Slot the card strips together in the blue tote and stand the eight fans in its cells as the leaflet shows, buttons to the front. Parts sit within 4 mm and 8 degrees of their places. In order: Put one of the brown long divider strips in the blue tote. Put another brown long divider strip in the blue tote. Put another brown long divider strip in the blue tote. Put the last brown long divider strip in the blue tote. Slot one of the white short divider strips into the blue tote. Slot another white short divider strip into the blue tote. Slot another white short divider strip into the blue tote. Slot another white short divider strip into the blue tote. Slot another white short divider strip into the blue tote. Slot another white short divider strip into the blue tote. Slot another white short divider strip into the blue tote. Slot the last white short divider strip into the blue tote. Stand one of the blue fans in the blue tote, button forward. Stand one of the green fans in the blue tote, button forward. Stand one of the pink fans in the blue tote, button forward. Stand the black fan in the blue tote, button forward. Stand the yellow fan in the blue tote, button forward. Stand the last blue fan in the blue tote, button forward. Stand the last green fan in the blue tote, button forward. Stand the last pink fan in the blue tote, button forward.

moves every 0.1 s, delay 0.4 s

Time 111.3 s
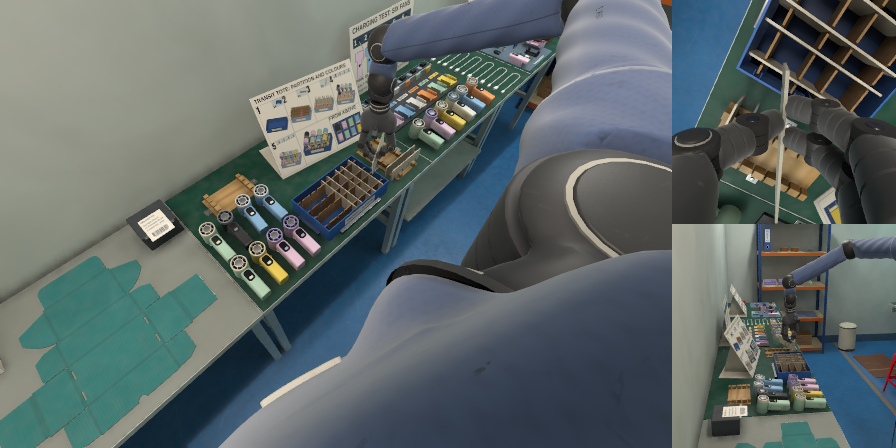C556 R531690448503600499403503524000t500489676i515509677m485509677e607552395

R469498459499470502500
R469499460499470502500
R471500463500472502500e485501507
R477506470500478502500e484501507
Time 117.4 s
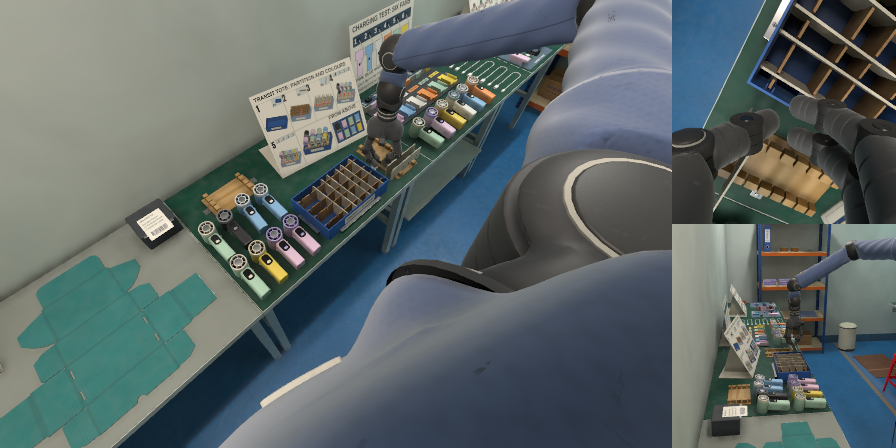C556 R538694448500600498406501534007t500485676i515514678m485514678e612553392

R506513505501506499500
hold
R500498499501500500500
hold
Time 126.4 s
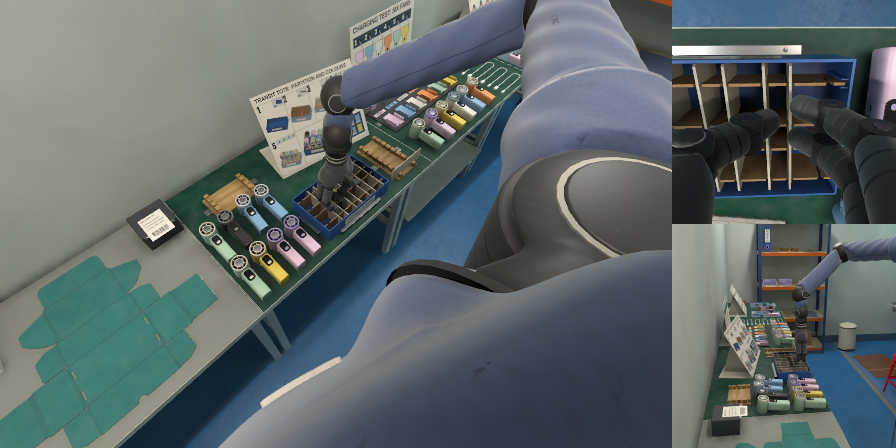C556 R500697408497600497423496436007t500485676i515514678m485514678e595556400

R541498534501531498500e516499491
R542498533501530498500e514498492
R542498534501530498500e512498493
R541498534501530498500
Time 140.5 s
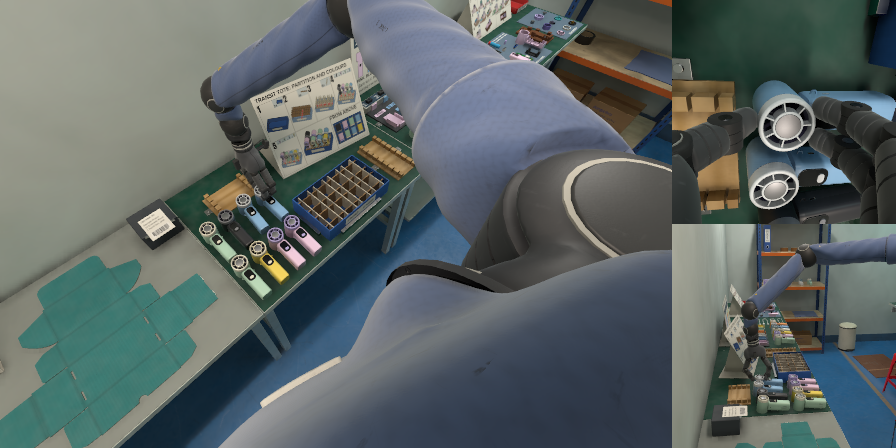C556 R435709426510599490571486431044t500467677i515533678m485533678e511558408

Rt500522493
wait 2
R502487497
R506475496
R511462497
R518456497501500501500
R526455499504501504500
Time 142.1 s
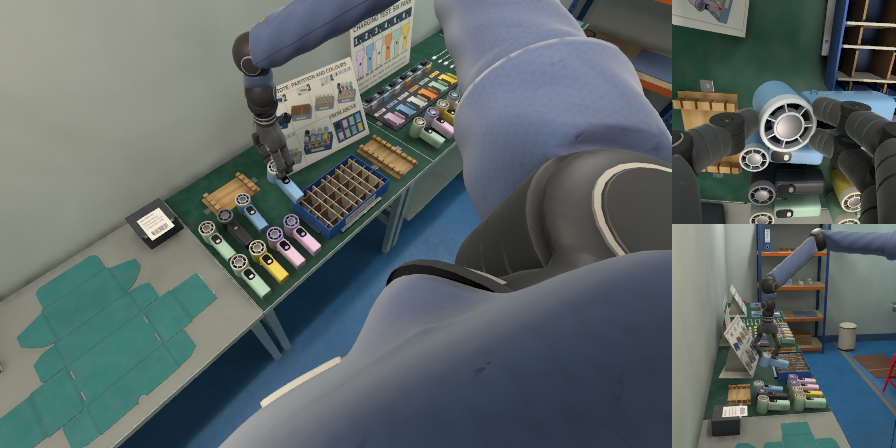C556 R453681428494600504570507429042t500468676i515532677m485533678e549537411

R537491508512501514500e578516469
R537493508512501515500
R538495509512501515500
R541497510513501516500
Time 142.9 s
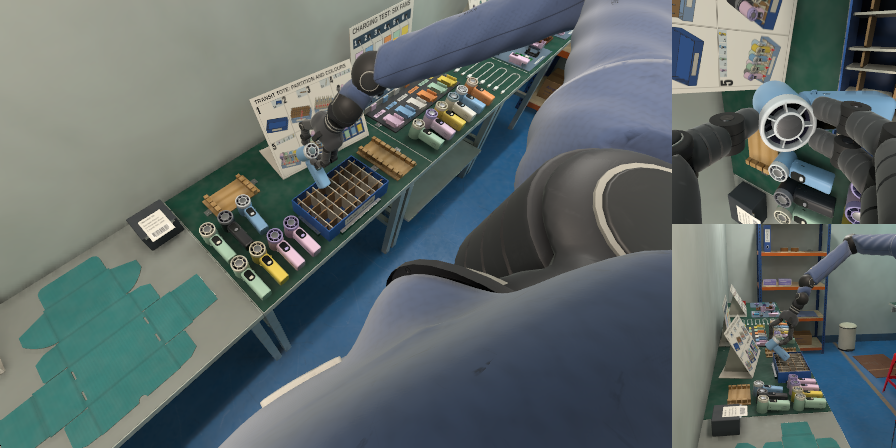C556 R482672436458583537555556438042t500469676i515533677m485533678e613546391

R552507517515501517500
R546509516513500514500
R536511512510500511500
R522509507507500507500
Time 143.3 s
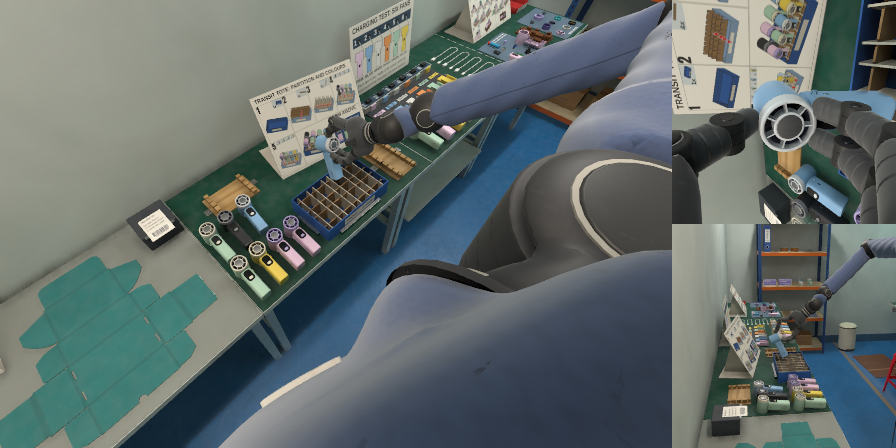C556 R499672443441562552538578450042t500469676i515533677m485533678e636553374

R509504502
R502500499
hold
hold
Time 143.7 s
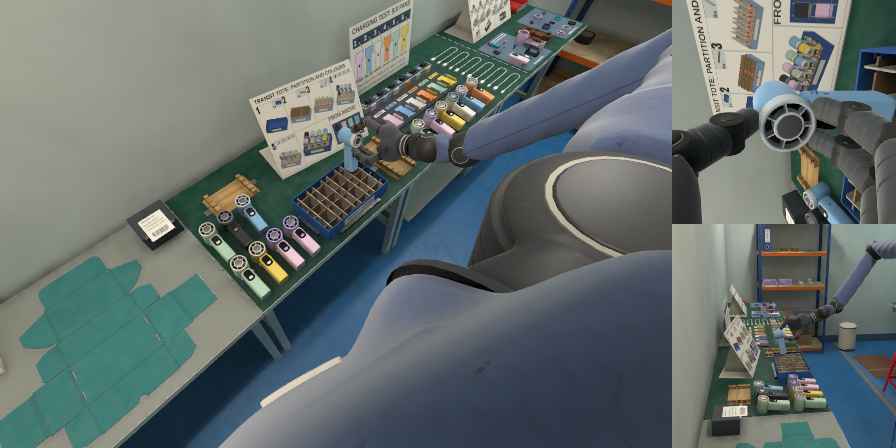C556 R518675450432540561521591464042t500469676i515533677m485533678e640555369

hold
hold
R499498499
R499498499
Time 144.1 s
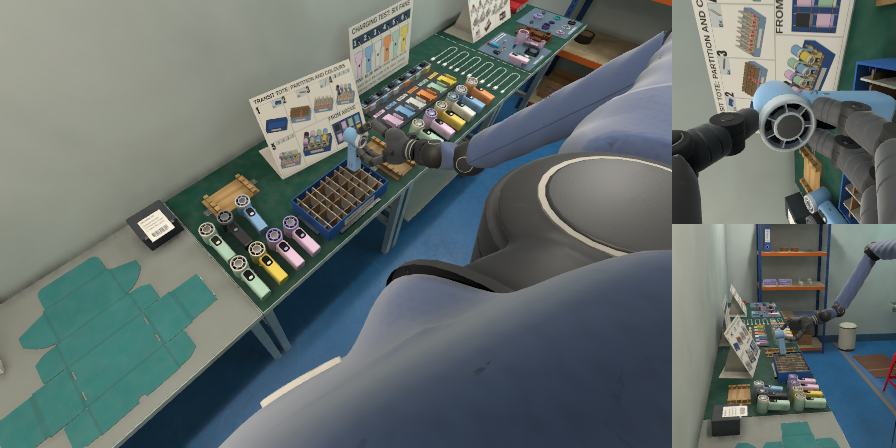C556 R520676451431537562519592466042t500469676i515533677m485533678e639556370

hold
hold
R499502499
R498505500501501501500
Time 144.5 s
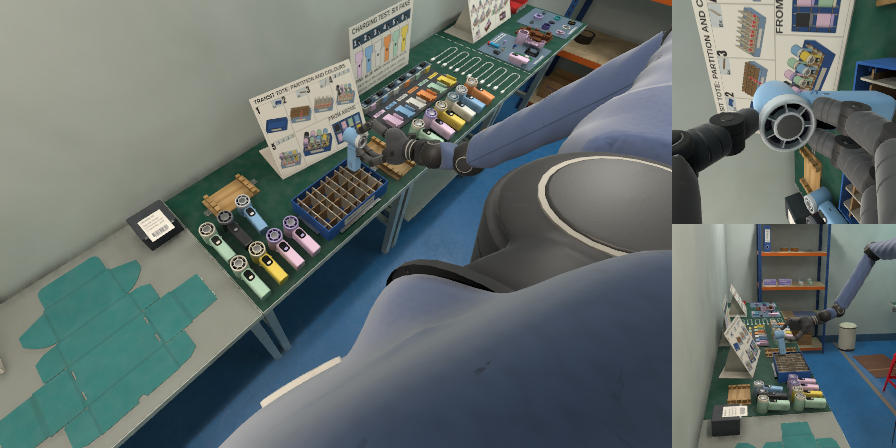C556 R520676451431537562518592466042t500469676i515533677m485533678e638556371

R498505501e492507507
R499504502e496507503
R501503502501500500500
R501502499502500500500
R500504494505500500500
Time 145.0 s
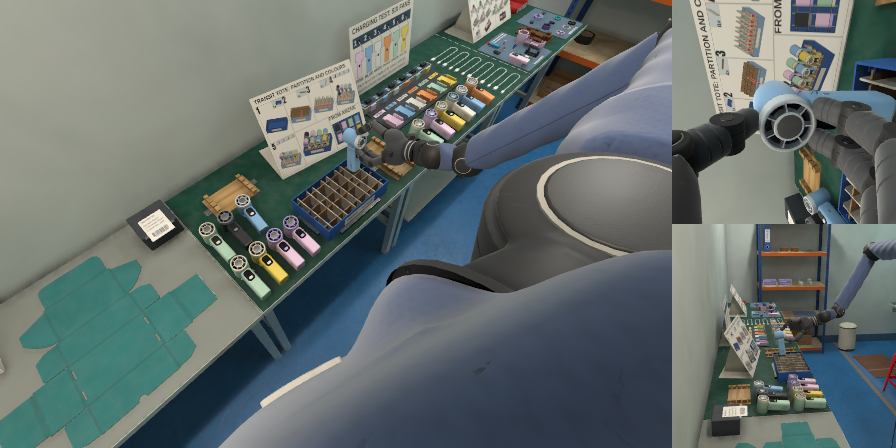C556 R520678452431536563518593467042t500469676i515533677m485533678e637557372

R500508488508500500500e488515509
R499515485511500500500e484524511
R500519485511500500500
R499521489508500501500
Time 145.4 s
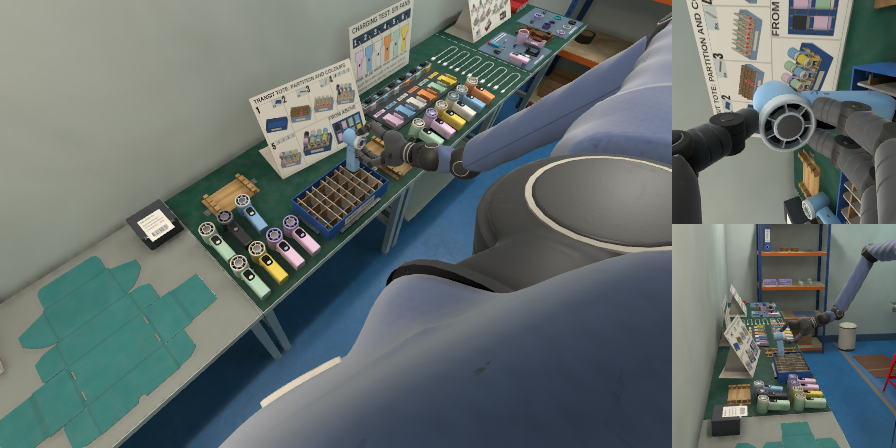C556 R520679453431535563518593468042t500469676i515533677m485533678e636559373

R499520495e484524508
R500516498e491518503
R500511498
R500505498
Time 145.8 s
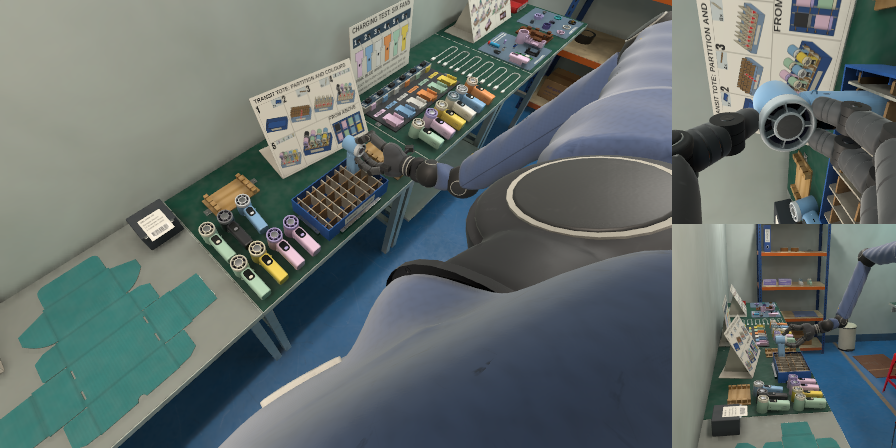C556 R520685448431527567518596480042t500469676i515533677m485533678e630566377

hold
hold
R500499499t500518495i500485497m500485497
Rt500507498i500494499m500494499
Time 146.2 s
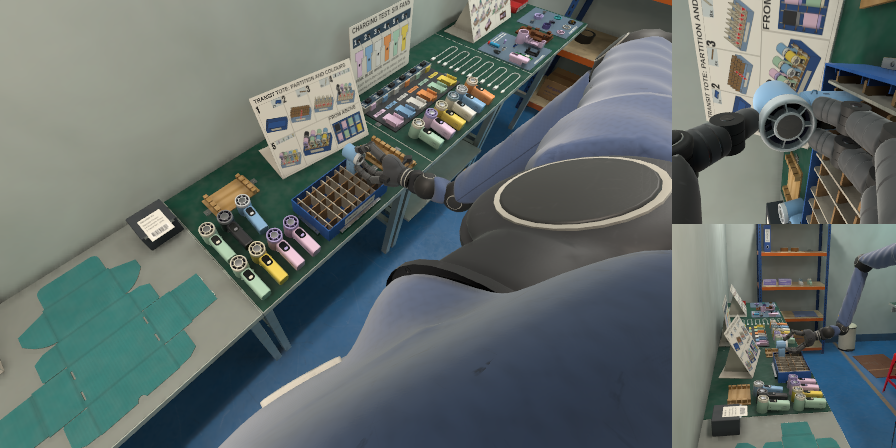C556 R520693447431524568517597483042t500469676i515533677m485533678e625574379

Rt500499500i500501500m500501500
Rt500498500i500502500m500502500
Rt500498500i500504500m500504500
Rt500497500i500504500m500504500
hold
Rt500498500
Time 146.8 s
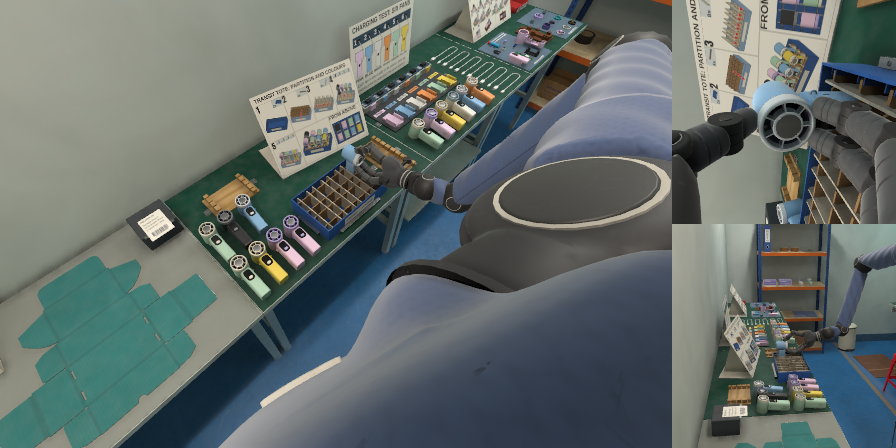C556 R520694447431524568517597483045t500466676i515533678m485533678e625574380

Rt500497500
Ri500501500
R500498498m500501500
R503497495
R507495490t500499500
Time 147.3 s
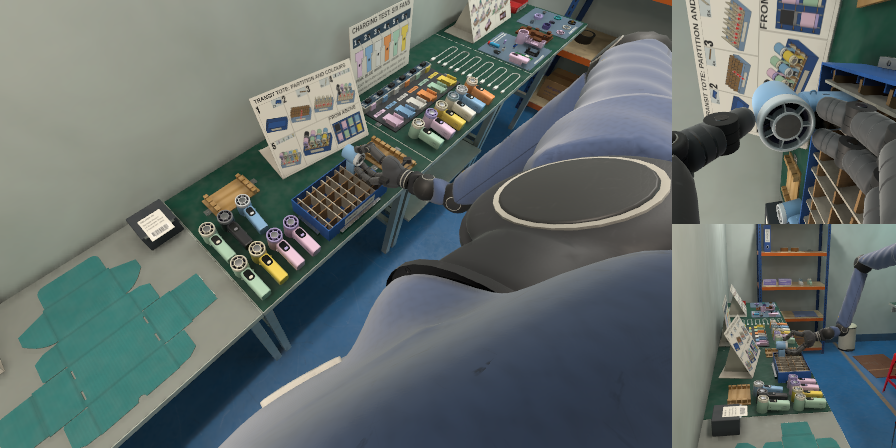C556 R520694447431524568517597483052t500463676i515537678m485538678e625575380

R506493483499500498500
R499492476497500496500
R483492471494500494500
R467493467492500492500
R453493467490500490500
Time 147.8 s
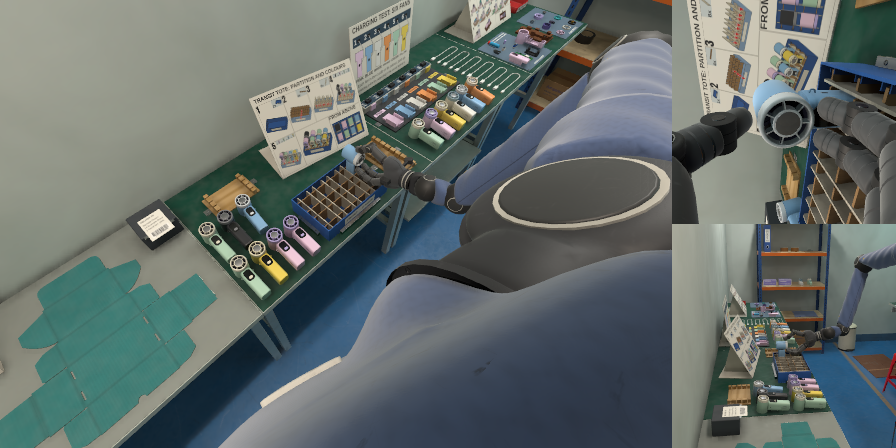C556 R521693446431524568517597483055t500461676i515538678m485538678e626574379

R446494468488500489500e493493507
R441495470486499487500e487493512
R441495472486499486500e480494517
R446495475486499486500
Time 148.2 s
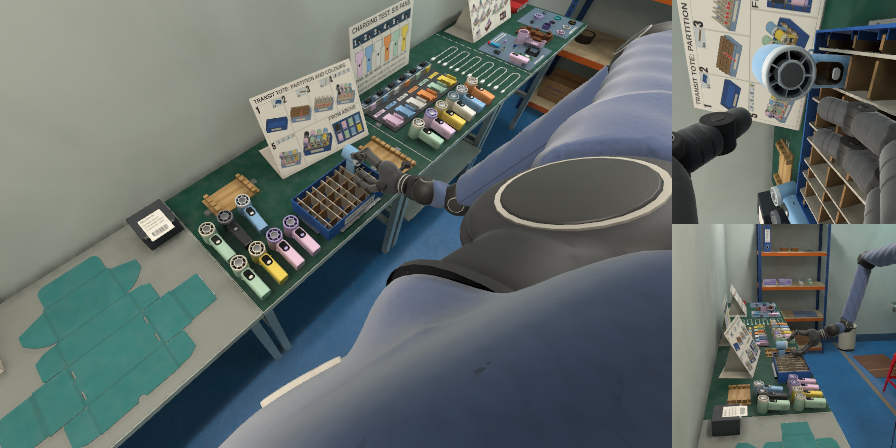C556 R515691435434535566525594476056t500460676i515538678m485538678e630569377

R451496478487500487500
R455497481488500488500
R457497482488500488500
R457497483488500488500e446497531
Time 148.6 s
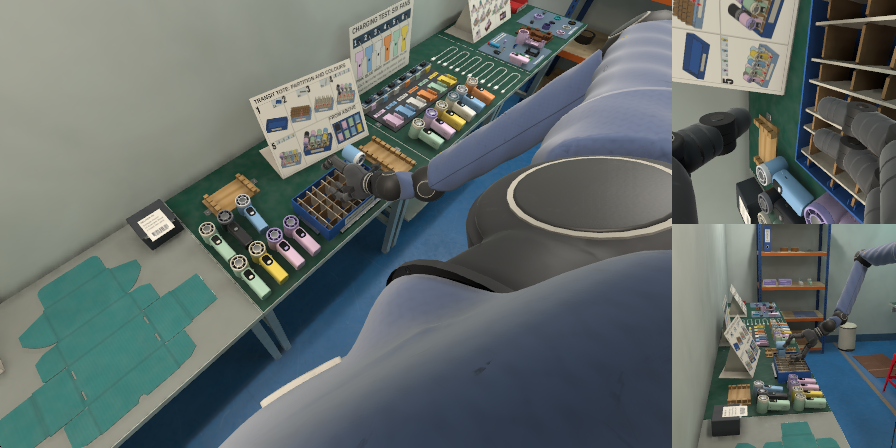C556 R492690422442557558540582460056t500460676i515538678m485538678e625567382

R456497484488500488500e435495533
R454498484487500487500e425495533
R453499483486500486500e420500529
R452499483487501486500
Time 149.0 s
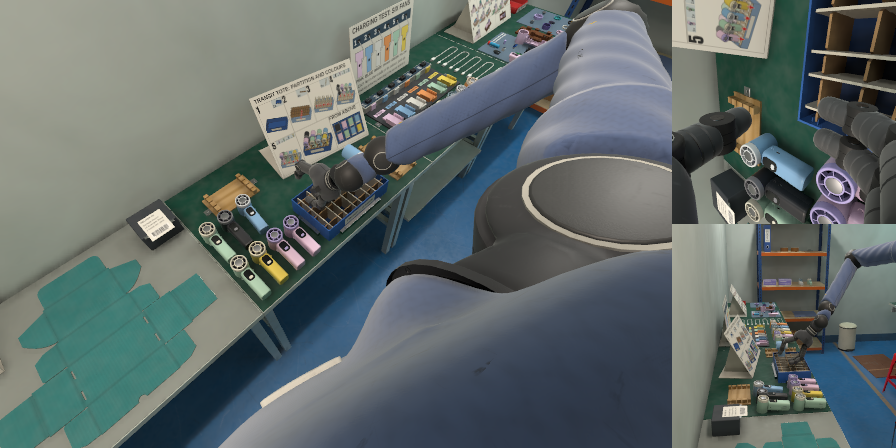C556 R473690413452574547553567448056t500460676i515538678m485538678e610567391

R452499483487501486500
R451500482487501486500
R449500482488501486500
R448502481488501487500e414499504
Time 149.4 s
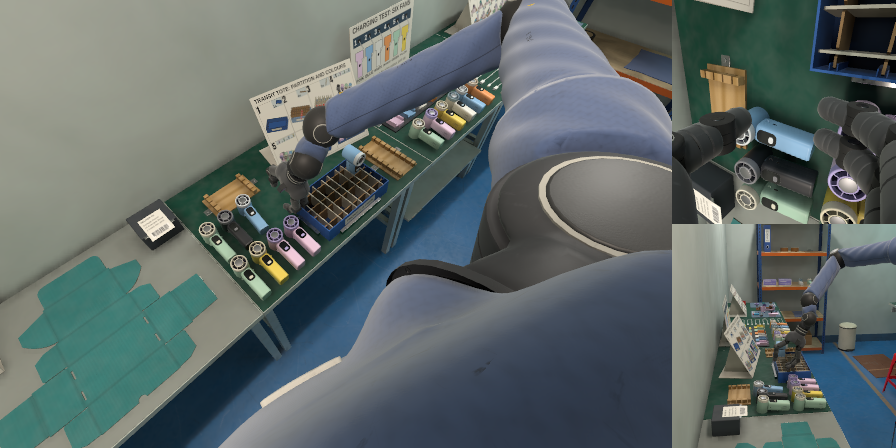C556 R455691406465588533563548439056t500460676i515538678m485538678e582566404

R446502481488501487500
R444503480488500487500
R443504479488500488500
R444505480490500489500
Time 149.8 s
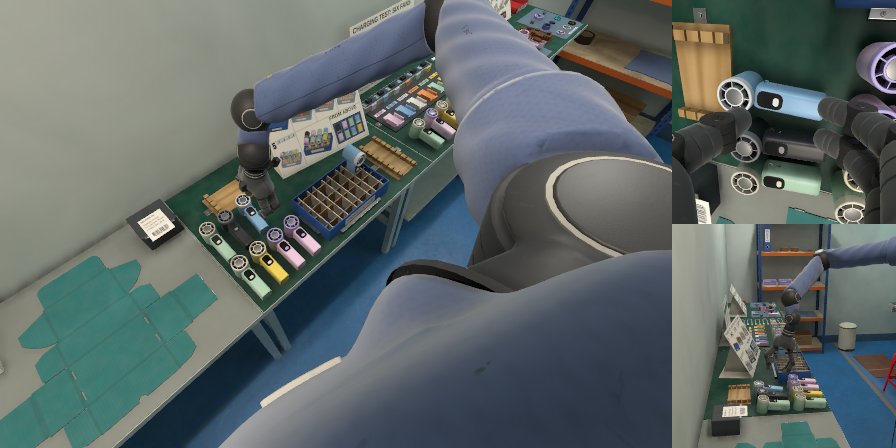C556 R436691399482597517570525433056t500460676i515538678m485538678e548567410

R451507483492500491500e426502479
R462509486494500494500e438491481
R476507492497500497500e458488486
R490502496499500499500e478494492
